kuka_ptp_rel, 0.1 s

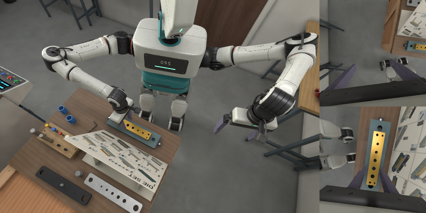R joints 107 44 -110 123 -84 76 3, 367 -160 80, 1 1 -100, 96 -28 0, 53. L joints -21 131 37 99 -51 92 -150, 407 330 298, 0 0 -100, 0 -100 0, 128. Torso joints 285. Base. Camera 678 58 910, -47 -6 -88, -19 98 4

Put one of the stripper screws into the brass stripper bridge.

R: PTP_REL {A1 0.70, A2 4.38, A3 -0.19, A4 0.73, A5 0.03, A6 1.34, A7 -3.48}
R: GRIP(29.8)
L: PTP_REL {A1 -0.07, A2 -0.01, A3 -0.02, A4 -0.07, A5 -0.02, A6 -0.02, A7 -0.07}
